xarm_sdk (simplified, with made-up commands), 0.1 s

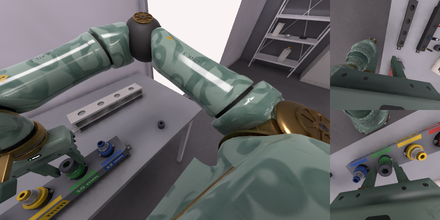R 407 53 991, 0 0 -100, 17 99 0, 47. L 308 399 1052, 0 0 -100, 100 -6 0, 35. Base. Head -46 46. Camera 149 -58 1310, 49 -50 -72, -72 -70 0
right.set_servo_cartesian([406.7, 52.9, 990.9, 179.8, 0.1, 170.2])
right.set_gripper_position(365)
left.set_servo_cartesian([308.3, 399.3, 1052.5, -180.0, 0.1, 86.7])
left.set_gripper_position(274)
base.move(0.0, 0.0, 0.0)
head.move(-45.8, 45.8)

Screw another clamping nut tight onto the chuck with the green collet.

right.set_servo_cartesian([406.4, 52.2, 990.4, 180.1, 0.4, 197.7])
left.set_servo_cartesian([308.4, 399.3, 1052.3, -180.0, 0.1, 86.6])
